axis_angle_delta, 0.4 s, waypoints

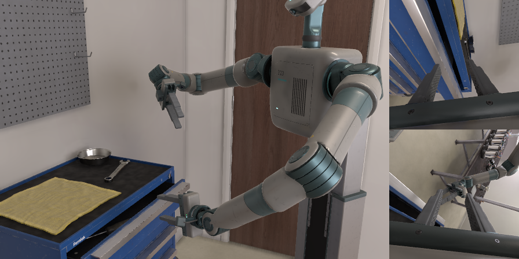R 439 -263 371, 6 83 -56, 11 55 83, 50. L 596 -65 136, 23 -95 -20, 2 -21 98, 60. Camera 1065 1019 727, -46 -85 -27, -88 47 0

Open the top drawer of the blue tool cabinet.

right position: 3.6 5.1 -5.9; rotation: -0.74 0.59 0.32 8.1
left position: 2.9 -2.3 -6.1; rotation: -0.92 -0.13 0.37 12.7
